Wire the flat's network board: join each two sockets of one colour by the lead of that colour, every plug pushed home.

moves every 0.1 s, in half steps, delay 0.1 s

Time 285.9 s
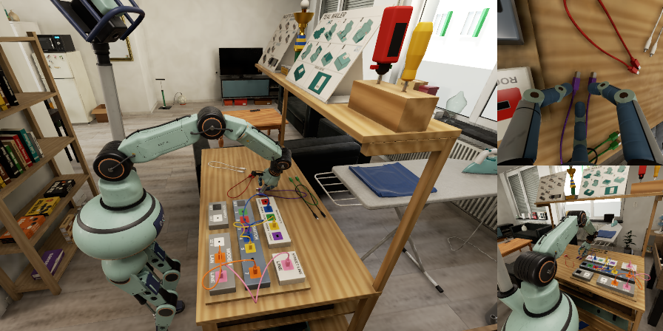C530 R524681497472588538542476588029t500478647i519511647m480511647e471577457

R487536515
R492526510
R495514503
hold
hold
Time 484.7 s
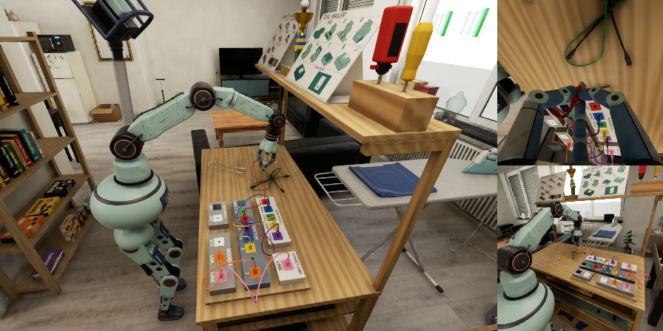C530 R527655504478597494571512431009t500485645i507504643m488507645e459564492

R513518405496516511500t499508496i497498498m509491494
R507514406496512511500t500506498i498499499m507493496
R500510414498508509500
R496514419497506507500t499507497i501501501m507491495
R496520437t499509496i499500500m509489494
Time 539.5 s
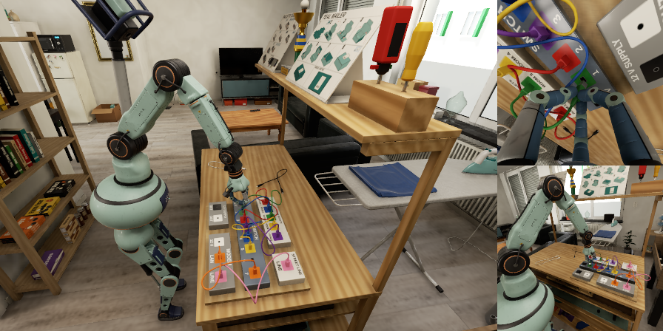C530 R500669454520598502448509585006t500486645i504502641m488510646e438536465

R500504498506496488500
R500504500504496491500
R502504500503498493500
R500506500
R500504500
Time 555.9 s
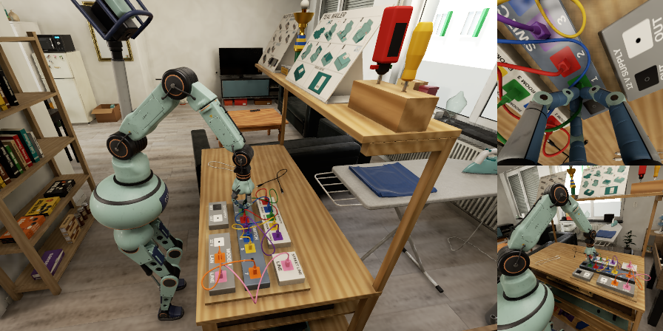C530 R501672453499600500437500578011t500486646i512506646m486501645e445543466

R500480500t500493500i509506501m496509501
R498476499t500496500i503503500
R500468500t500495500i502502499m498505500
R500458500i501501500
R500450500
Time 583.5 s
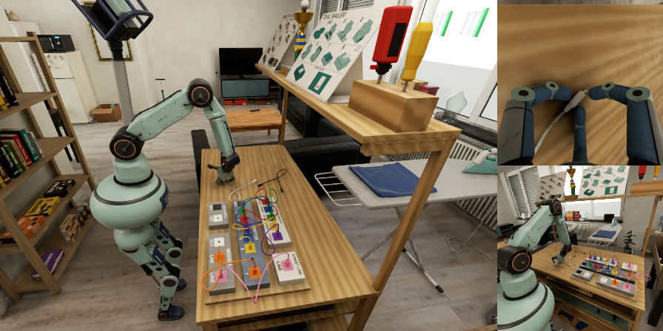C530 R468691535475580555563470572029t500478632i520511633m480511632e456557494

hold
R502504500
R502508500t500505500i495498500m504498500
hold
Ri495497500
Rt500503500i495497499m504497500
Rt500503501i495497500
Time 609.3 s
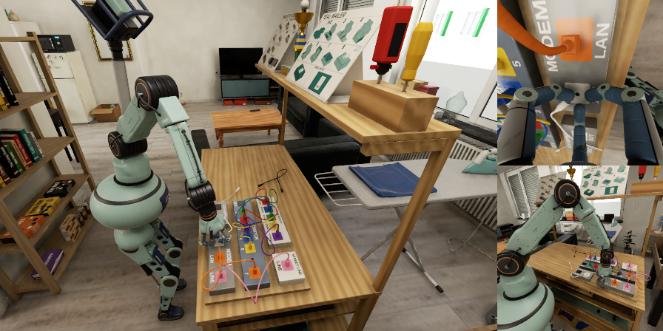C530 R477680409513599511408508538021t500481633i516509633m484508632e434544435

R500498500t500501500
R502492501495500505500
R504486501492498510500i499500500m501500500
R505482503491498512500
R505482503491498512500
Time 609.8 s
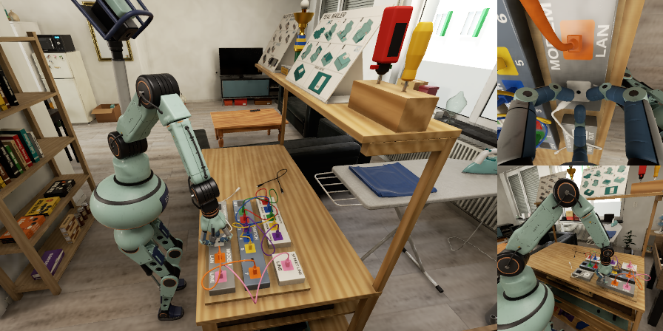C530 R477677409507600507407504536021t500482633i516509633m484509632e435543438

R504484501490498511500
R504486501490500511500
R502492501
hold
R500500500
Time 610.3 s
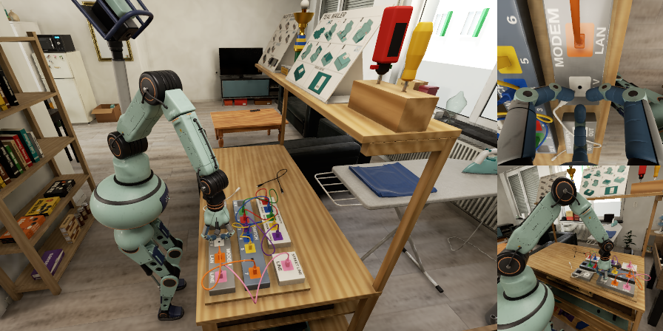C530 R478674409500600500407500536020t500482633i516509632m484509632e436542442

Rt500505500i496498500m504498500
hold
Rt500505500i496498500m504498500
Rt500505500i496498500m504497500
Rt500505500i496498500m504497500
Rt500505500i496498500m504497500
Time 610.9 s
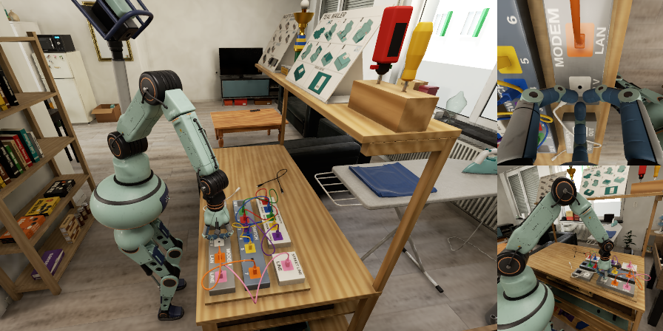C530 R478674410500600500407500536005t500491633i510506633m490505633e436542442

Rt500505500i496497500m504498500
Rt500505500i496497500m505498500
Ri495497500m505498500
Rt500503498i496498498m503498498
Rt500504497i495497496m505497496
Rt500505497
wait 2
R501506498
R501512498
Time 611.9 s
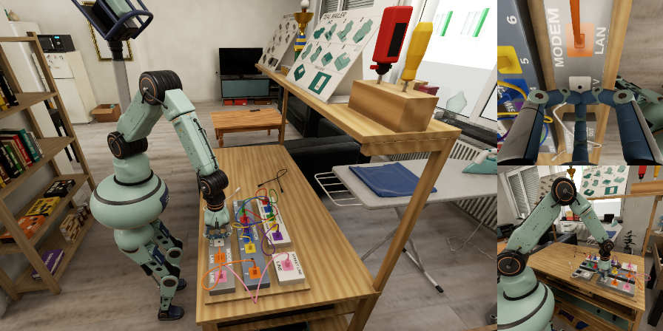C530 R478674409500600500407500536000t500494634i507505634m493505634e436542442

R501514498
R500514498
R500514500
R500514500
R500514500
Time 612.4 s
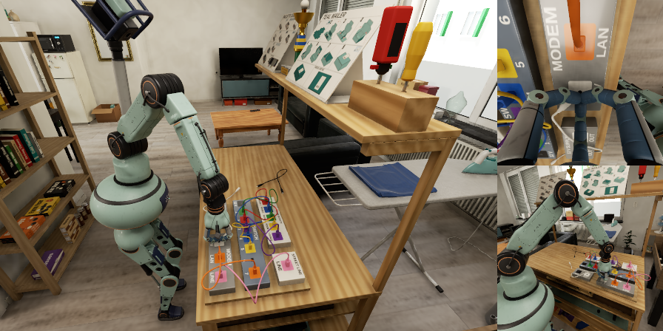C530 R478678409500600501407500536000t500494634i507505634m493505634e438544440

R500514500
R500512500
R500512500
hold
Rt500506496i493495495m507495495
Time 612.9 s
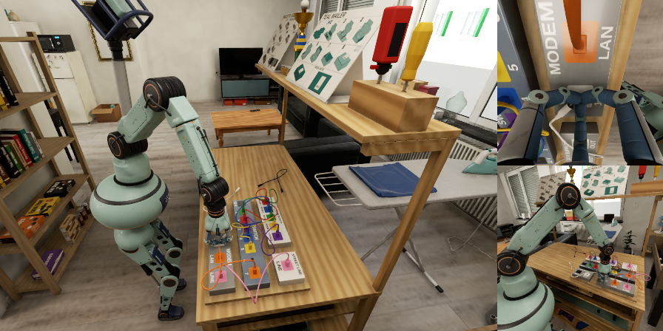C530 R478681409500600500407500536000t500494634i507505634m493505634e439546439

Rt500510493i487492490m512492490
Rt500513490i484490486m516490486
hold
R500498500
hold
R500494500
R500484500
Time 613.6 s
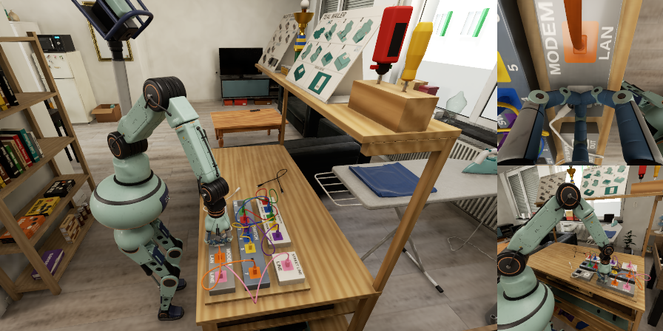C530 R478681409500600500407500536000t500495633i506504633m494504633e439546440

R500472500498500500500
R498460500495500495500
R499448502494500491500t500511491i486491487m514491488
R499428502493500489500t500504494i493495492m507495492
R499418504491494490500t500492498i505502497m495502498
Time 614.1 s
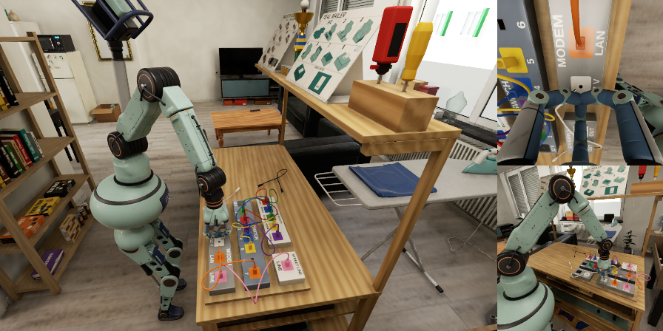C530 R478665409507600495407508535000t500494632i506504632m494504632e431536445

R501428504490476494500t500484501i513507500m487507500
R501448504491456498500t500485502i513508501
R502466501493444504500t500490501i509506502
R502476500491440506500t500497500i504502501
R502482501491438506500t500500499
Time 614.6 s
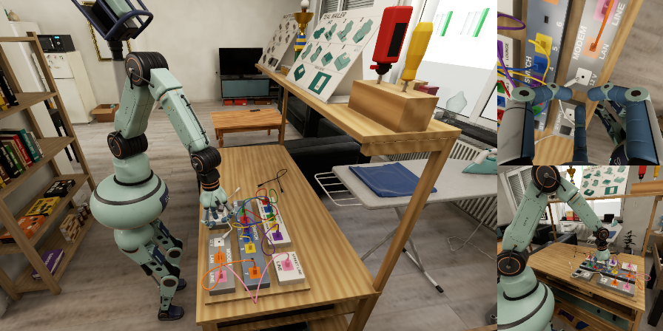C530 R479654410510599491401509496027t500478633i519511632m482511632e424529451

R500484502492438508500
R500484502492440508500
R502486501492438508500
R502486501494438510500
R502486501494438510500
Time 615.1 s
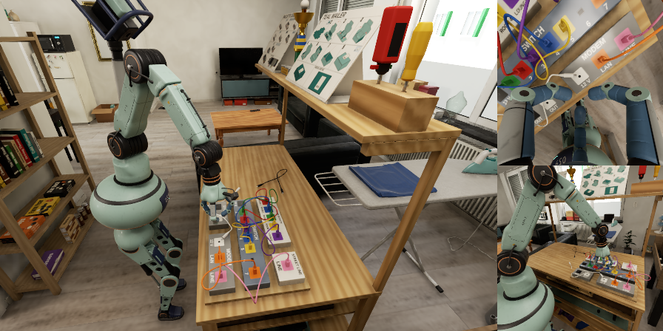C530 R479650410508599489419500441027t500478632i519511633m482511632e422527454

R503486503492438510500
R503486503492438510500
R500486502494438512500
R500488502494438512500
R503488503494438512500
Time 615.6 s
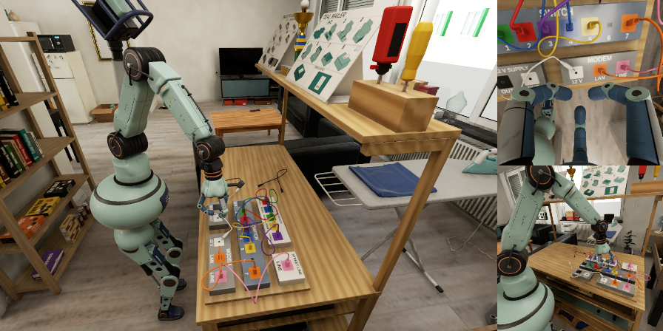C530 R479646411505599486472488405027t500478632i519511633m482511632e421526456

R503488503494440512500
R503490503494440512500
R503490505495438514500
R503490505495438514500
R505492505497438513500
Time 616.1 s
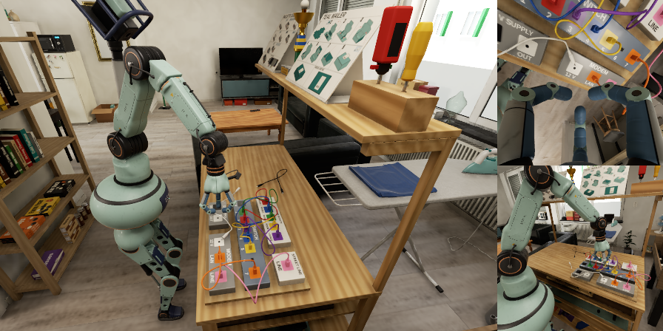C530 R480643412502599483531483406027t500478632i519511633m482511632e421525457

R506494507497438513500
R506496509497440515500
R506498509497440515500
R508500508498438517500
R506500509498438517500
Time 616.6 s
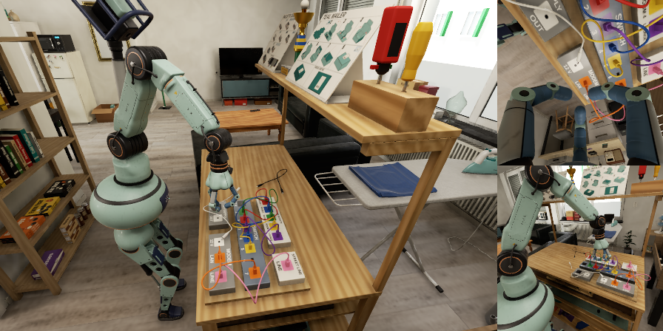C530 R482642414499598481575488435027t500478632i519511633m482511632e422526459

R506500509498440517500
R508498508498440517500
R509500510500440516500
R506502509500440518500
R506502509500440518500
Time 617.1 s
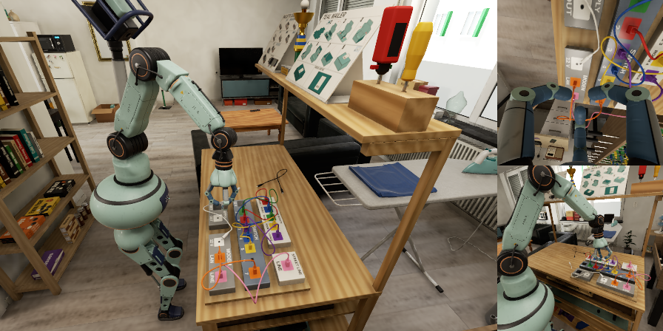C530 R483642416494597478599503487027t500478632i519511633m482511632e425527460

R506500509500440518500
R507498511501440520500
R509500510501440520500
R508500508501440520500
R506500509503440520500
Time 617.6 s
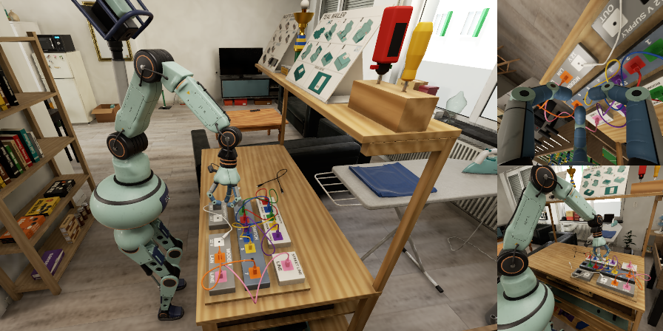C530 R485642419490596473588521542027t500478632i519511633m482511632e427528462

R506500509503442520500
R507500511501442522500
R509500510501440522500
R509500510503440522500
R506500509503442522500
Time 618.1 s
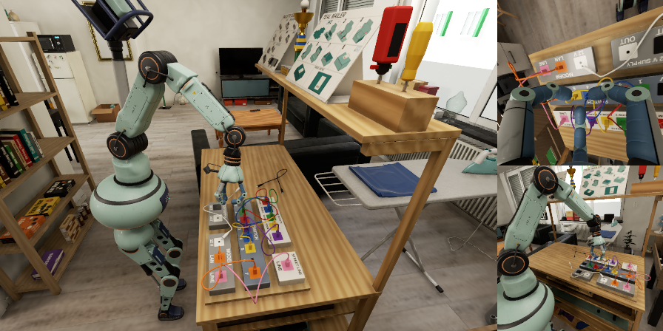C530 R487642422487594469547534582027t500478632i519511633m482511632e430529464

R506502509503442524500
R509502510503442524500
R509502510502442526500
R506504509502444526500
R506508509504444528500
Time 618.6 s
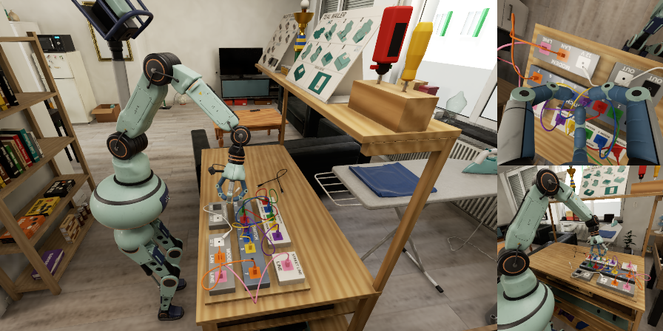C530 R489643424483591463489536593027t500478632i519511633m482511632e433531466

R506510507504444528500
R505512505505444530500
R503512505507446529500
R503514503507446531500
R502516501505446532500
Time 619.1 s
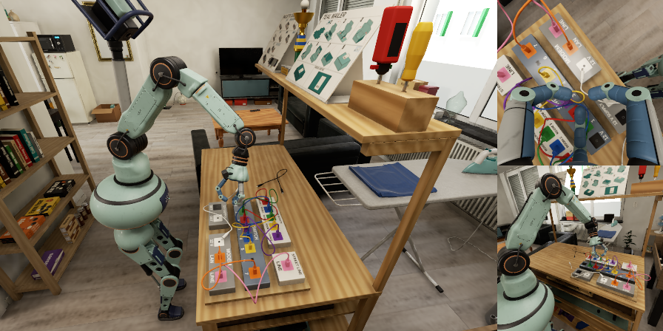C530 R490646425478588457432518571027t500478632i519511633m482511632e437535467

R502516501506446534500
R500516502508448533500
R500518500508448535500
R500520500508448535500
R500522500508454533500
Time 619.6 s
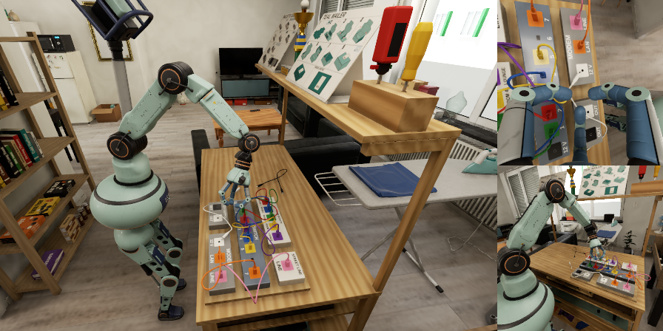C530 R490651425473583451406490534027t500478632i519511633m482511632e443539468

R500526500509460531500
R500542498507476523500
R499552494503492514500
R498544492500500508500
R497532495
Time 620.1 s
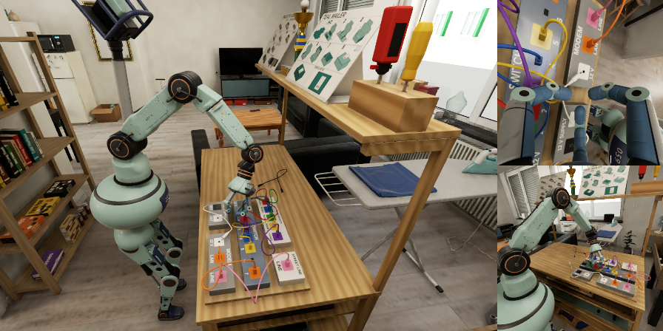C530 R490662424467580449406470515027t500478632i519511633m482511632e450548467

R498518499500500502500
R498510500
hold
hold
R500500498
R494510491
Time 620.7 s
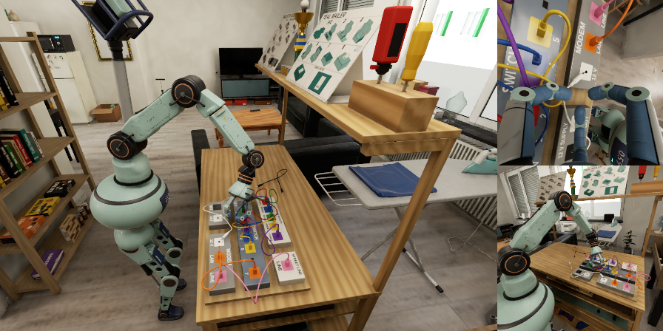C530 R489664424466580450406469515027t500478632i519511633m482511632e451550467

R488522482500498500500
R484532475
R481538472500496500500
R480542474
R482540475500498500500
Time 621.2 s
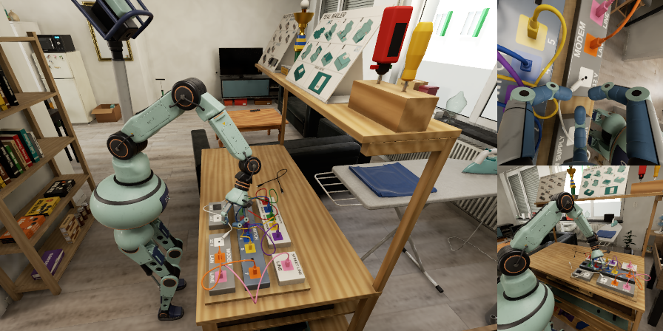C530 R485672418468580449405470513027t500478632i519511633m482511632e453553463

R487534480
R491526486
R497514495
hold
R500500500
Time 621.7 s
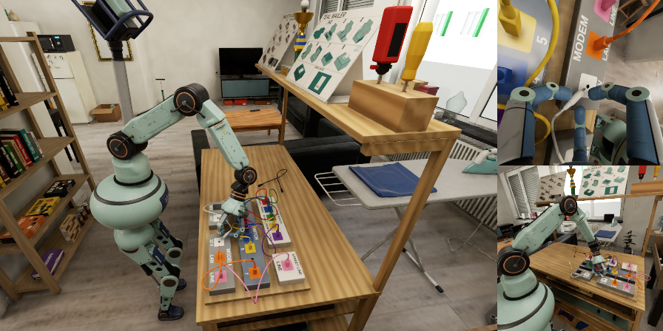C530 R483678415468580449405470512027t500478632i519511633m482511632e455556460

hold
hold
R500504500
R500508500500498500500
R500510500
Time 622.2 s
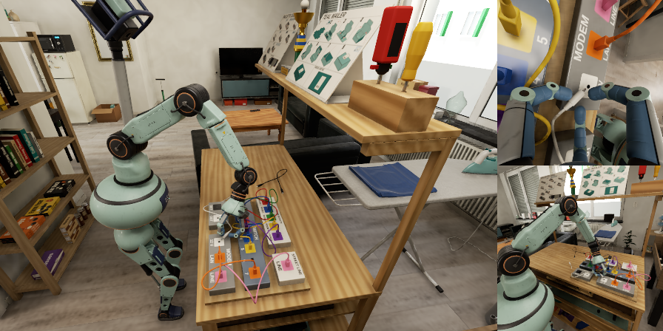C530 R483679415468580449405470512027t500478632i519511633m482511632e455556460

R500512500
R502512500
R500498500
Rt500498502m498499501
hold
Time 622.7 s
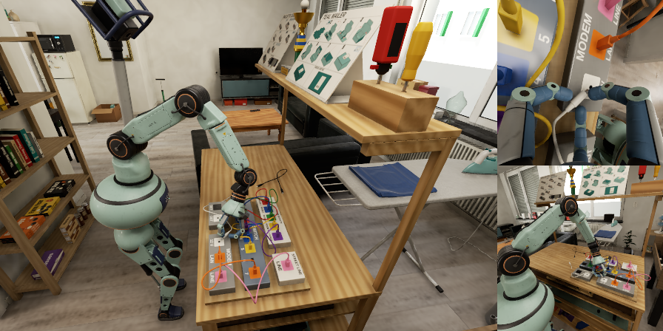C530 R483679415468580449405470512027t500479632i519511633m482511632e455557460

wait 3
R500504500
R500508500t500505500i495498500m504498500
R500508500
Ri495498500m503497501
Rt500503501i496497500m503497501
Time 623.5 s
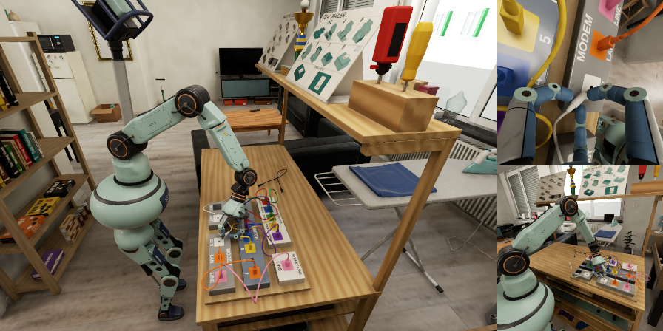C530 R484680415469580449405470511019t500482632i515509633m485510632e455557460

Rt500503501i496497500m503497501
Ri496497500m504497501
Ri495497500m504497501
Rt500500499i497499499m502498499
Rt500503498i494497496m504497496
